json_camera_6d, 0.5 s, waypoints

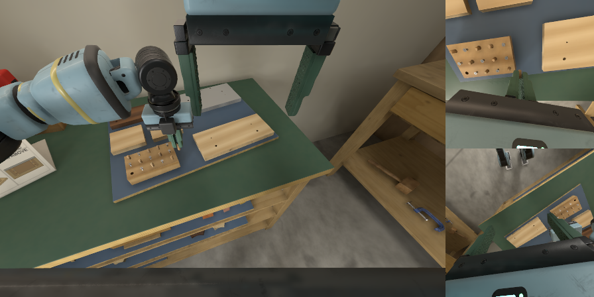R 28 -56 209, 0 64 77, -100 0 0, 110. L -132 -17 482, -1 64 77, 100 -7 7, 6. Base. Head 0 50. Camera 465, 0 -64 -77
{"right": {"position": [0.028, -0.056, 0.209], "rotation": [0.001, 0.767, -0.642, -1.000, 0.001, -0.001], "gripper": 0.110}, "left": {"position": [-0.132, -0.017, 0.482], "rotation": [-0.096, -0.765, 0.637, 0.995, -0.066, 0.071], "gripper": 0.006}, "base": [0.000, 0.000, 0.000], "head": [-0.001, 0.873]}

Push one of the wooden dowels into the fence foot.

{"right": {"position": [0.028, -0.056, 0.209], "rotation": [0.001, 0.767, -0.642, -1.000, 0.000, -0.001], "gripper": 0.110}, "left": {"position": [-0.037, -0.046, 0.523], "rotation": [-0.385, -0.723, 0.574, 0.923, -0.291, 0.252], "gripper": 0.000}, "base": [0.000, 0.000, 0.000], "head": [-0.001, 0.873]}
